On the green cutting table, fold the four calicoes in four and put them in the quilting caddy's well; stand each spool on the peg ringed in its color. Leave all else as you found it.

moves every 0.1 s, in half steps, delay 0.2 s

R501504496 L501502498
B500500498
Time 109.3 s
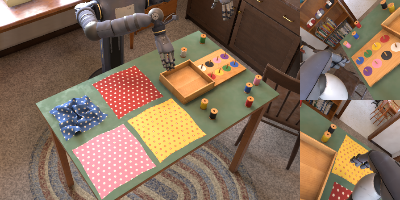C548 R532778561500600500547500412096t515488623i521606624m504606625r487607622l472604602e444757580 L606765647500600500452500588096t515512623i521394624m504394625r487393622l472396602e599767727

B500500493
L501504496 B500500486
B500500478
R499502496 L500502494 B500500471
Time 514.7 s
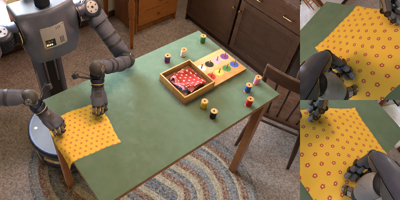C548 R406823486495599516588512454012t515533624i521560626m504562626r487561622l472563609e307764482 L446822513488599508478489597014t515467624i521440625m504435628r487439622l473437609e481812594

L503504499500500500500m500503498e507494498
Rm500500501 Le514488496
Le520482498
Rm500501501
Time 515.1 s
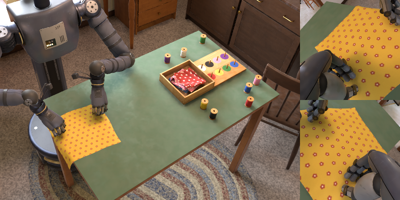C548 R406823486495599516588512454012t515533624i521560626m504562626r487561622l472563609e307764482 L445822513487599508478489597012t515467624i521440625m504439625r487439622l473437609e481812594

Rm500502500
hold
hold
hold
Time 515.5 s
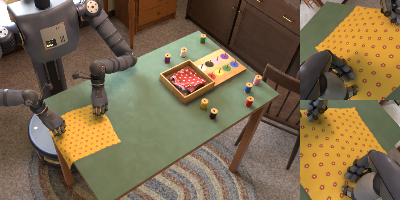C548 R406823486495599516588512454012t515533624i521560626m504560626r487561622l472563609e307764482 L446822513488599508478489597012t515467624i521440625m504439625r487439622l473437609e484810594

L500502500e510490497
Le531468496
Le548448495
Le553440495
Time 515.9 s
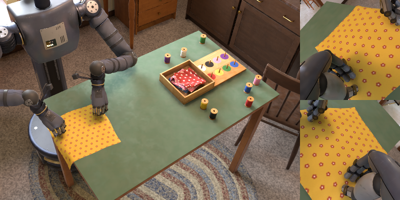C548 R406823486495599516588512454012t515533624i521560626m504561625r487561622l472563609e307764482 L446822513487599508478489597012t515467624i521440625m504439625r487439622l473437609e484809594

Rm499500500 Le548438495
Le544434494
Le536438493
hold
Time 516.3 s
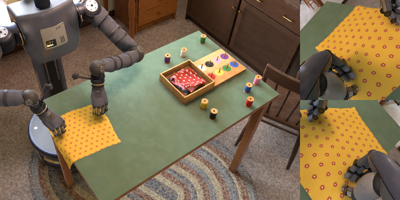C548 R406823486495599516588512454012t515533624i521560626m504561625r487561622l472563609e307764482 L446822513488599508478489597012t515467624i521440625m504439625r487439622l473437609e494798594

Rm501499500
hold
hold
hold
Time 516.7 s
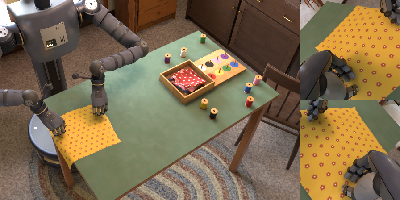C548 R406823486495599516588512454012t515533624i521560626m504560625r487561622l472563609e307764482 L446822513488599508478489597012t515467624i521440625m504439625r487439622l473437609e499790593

R500496500 L500500500501502503500
R500490500 L500498500502502505500
R500490500 L502494501
R500492500 L502494501
hold
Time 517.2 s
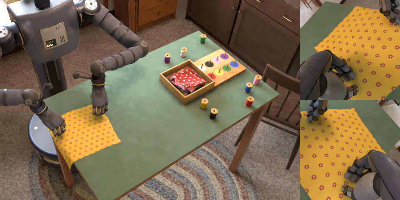C548 R406821486495599516588512454011t515533624i521560626m504560625r487561622l472563609e307763482 L446821513485598509479488597012t515467624i521440625m504439625r487439622l473437609e499790593

hold
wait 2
R501502498 L501502498 B499500500
R503502497 L502502494 B498500500
R504502495 L504502493 B496500500
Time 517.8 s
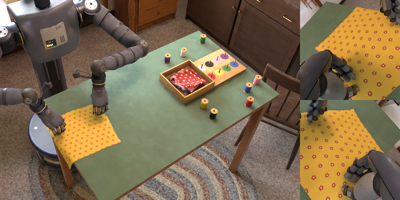C548 R406820486495599516588512454011t515533624i521560626m504560625r487561622l472563609e307763482 L446820513485598509479488597012t515467624i521440625m504439625r487439622l473437609e499790593

R507502492 L504502493 B495500500
R508502490 L507502492 B494500500
R508502490 L508502490 B493500500
R508502488 L511502487 B492500500
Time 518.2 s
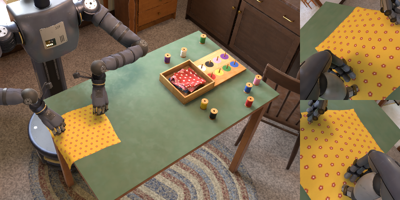C548 R406820485495599516588512454011t515533624i521560626m504560625r487561622l472563609e307763483 L446820513485598509479488597012t515467624i521440625m504439625r487439622l473437609e498789594

R512502485 L512502485 B491500500
R512502483 L512502483e503488491 B490500500
R513502481 L513502481 B489500500
R515502482 L513500481 B488500500
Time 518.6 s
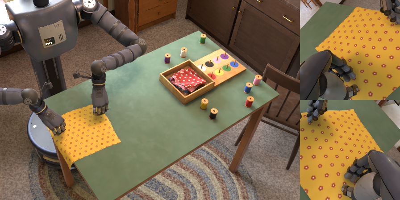C548 R406820485495599516588512454011t515533624i521560626m504560625r487561622l472563609e307763485 L446820513485598509479488597012t515467624i521440625m504439625r487439622l473437609e496789595

R515502480 L515502480 B487500500
R516502478 L516502478 B486500500
R517502476 L517502476 B486500500
R517502476 L517502474 B485500500
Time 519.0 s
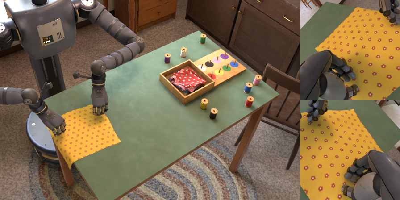C548 R407820485495598516588512454011t515533624i521560626m504560625r487561622l472563609e307764488 L446820512485598509479488597012t515467624i521440625m504439625r487439622l473437609e493787598

R519502475 L519502475 B484500500
R520502473 L519502475 B484500501
R520500473 L519500475 B484500501
R522502474 L522502472 B483500500
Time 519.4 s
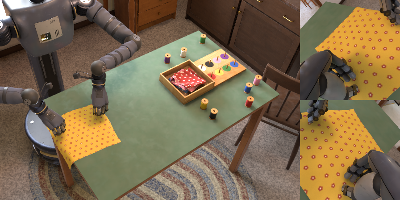C548 R407820485495598517588512454011t515533624i521560626m504560625r487561622l472563609e307765492 L446820512485598510479487597012t515467624i521440625m504439625r487439622l473437609e489786600

R522502472e522490493 L522502472 B482500500
R520502471e523492493 L520502471 B482500500
R520502471 L520502473 B483500500
R522504474 L522504472 B483500500
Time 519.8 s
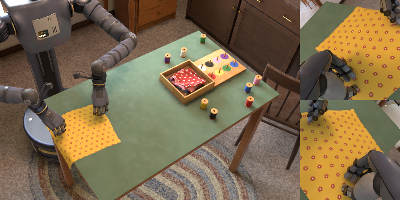C548 R407820485495598517588512454011t515533624i521560626m504560625r487561622l472563609e308764496 L447820512485598510479487597012t515467624i521440625m504439625r487439622l473437609e483785603

R522502472 L522504472 B483500500
R522502472 L522502472 B483500500
R520500473 L520500473 B483500500
R520502473 L520500473 B483500501
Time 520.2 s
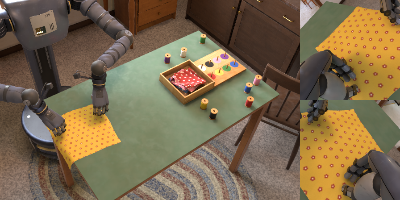C548 R407820485495598517588512454011t515533624i521560626m504560625r487561622l472563609e309765501 L447820512485598510479487597012t515467624i521440625m504439625r487439622l473437609e477784606

R520502473 L520502473 B483500501
R522502472 L520504471 B484500500
R527508465 L527508465 B485500500
R528514461 L530514462 B487500501
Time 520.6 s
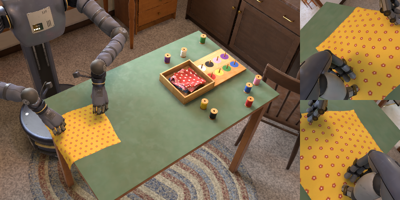C548 R407820486495599516588512454011t515533624i521560626m504560625r487561622l472563609e311766506 L446820513486599509479488597012t515467624i521440625m504439625r487439622l473437609e471782608

R526510469 L526510469 B488500502
R520500477500500500500 L518502479 B488500502
R517500481 L517500482 B487500501
R513502479 L514502477 B488500500
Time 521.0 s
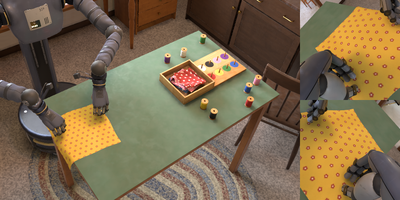C548 R407821485495598517588512454011t515533624i521560626m504560625r487561622l472563609e314766511 L447820512485598510479487597012t515467624i521440625m504439625r487439622l473437609e465781608

R510506476 L511504474 B489500499
R508506477500502500500 L510504476 B490500499
R508504482 L508504482 B491500499
R509502486 L509502486 B492500499
